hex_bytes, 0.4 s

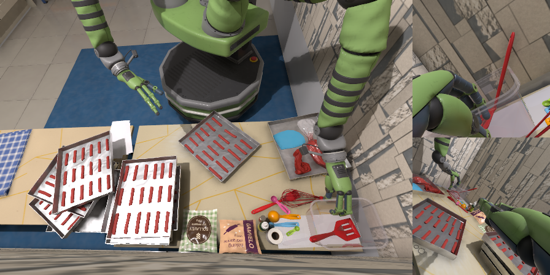R -289 636 524, 24 93 -29, 58 -38 -72, 31, tips 62 122 85, 27 162 112, 4 173 119. L 344 727 139, 6 89 -46, -13 46 88, 35, tips 15 -14 146, 25 -65 143, 7 -64 144. Camera 1117, -8 87 49, 100 9 0

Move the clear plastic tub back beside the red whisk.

800800800800800800BD78008008008008008008008008008037F97E8800800800B448007E88017ED80980C800800800
